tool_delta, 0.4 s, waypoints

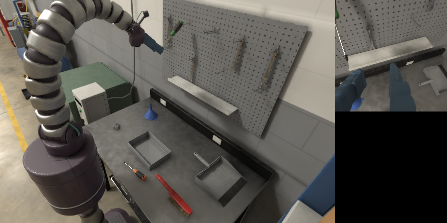R -32 407 1050, 69 67 26, 47 -15 -87, 52. Camera 1083, 1 62 79, 100 -2 0

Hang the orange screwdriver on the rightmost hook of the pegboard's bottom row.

R388540577490481528503
